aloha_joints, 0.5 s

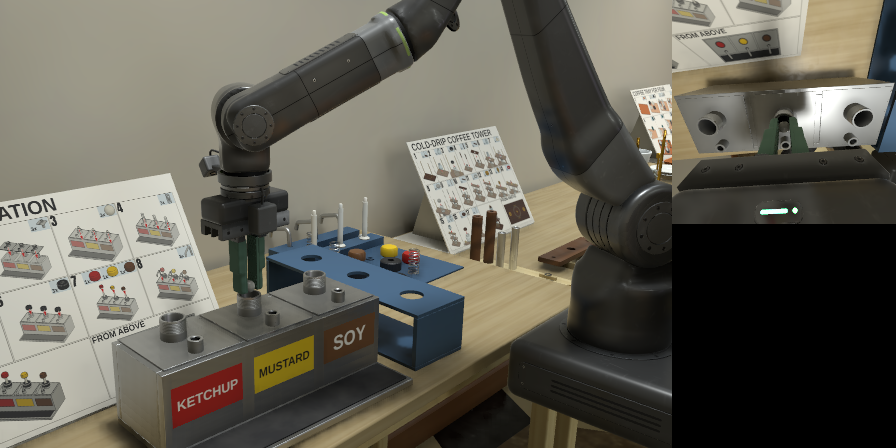R joints -58 40 78 0 62 59, 403 418 162, 0 0 -100, -3 -100 0, 15. Torso joints 438. Base. Camera -300 997 503, 66 -70 -28, -73 -69 1
[-1.004, 0.704, 1.353, -0.001, 1.086, 1.034, 0.13, 0.438, 0.000, 0.000, 0.000]

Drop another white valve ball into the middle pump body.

[-1.005, 0.708, 1.355, -0.001, 1.080, 1.035, 0.29, 0.438, 0.000, 0.000, 0.000]
